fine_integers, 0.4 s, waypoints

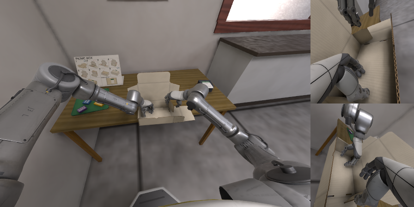R 622 -231 926, 29 -1 -96, 60 78 17, 53, tips 13 16 134, 25 84 135, 7 85 135, -11 85 131. L 655 -55 823, -6 9 -99, -56 82 10, 43, tips 14 -23 134, 25 -84 136, 7 -81 136, -12 -79 131. Base. Head -11 44. Camera 131 -16 1445, 70 -13 -70, -19 -98 0
62241,-23108,92649,9501,26919,1236,5280,1286,1561,13378,2469,8442,13543,658,8480,13533,-1122,8529,13103,65457,-5540,82251,9183,-29699,-1547,4309,1404,-2291,13393,2490,-8378,13599,666,-8062,13636,-1150,-7913,13145,0,0,0,-1874,7734

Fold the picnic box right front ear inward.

58921,-24514,92649,12366,25021,4013,6185,1265,1140,13374,2465,8913,13539,654,8959,13526,-1121,9003,13101,65121,-5174,80610,9166,-29575,-2065,5423,1417,-2274,13394,2590,-9797,13605,667,-8783,13741,-1146,-7843,13139,-43,23,0,-1871,7732
